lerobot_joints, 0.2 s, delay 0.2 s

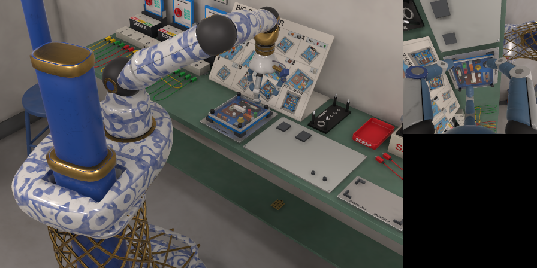R joints -82 -55 -102 109 -59 70 -121, 368 -304 142, -1 0 -100, -54 84 0, 70, tips 0 -43 145, 37 22 146, -38 22 146. Torso joints 525. Base. Camera -970 -740 1061, 71 35 -61, 43 -90 -2
{"j1.pos": -82.4, "j2.pos": -55.1, "j3.pos": -101.6, "j4.pos": 108.7, "j5.pos": -58.8, "j6.pos": 70.4, "j7.pos": -120.5, "grip.pos": 49, "thumb_x.pos": 0.0, "thumb_y.pos": -42.9, "thumb_z.pos": 145.3, "index_x.pos": 37.3, "index_y.pos": 21.7, "index_z.pos": 145.6, "middle_x.pos": -37.5, "middle_y.pos": 21.8, "middle_z.pos": 145.6, "t1.pos": 525.2, "forward.pos": 0.0, "left.pos": 0.0, "turn_left.pos": 0.0}

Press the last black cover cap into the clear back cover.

{"done": true}
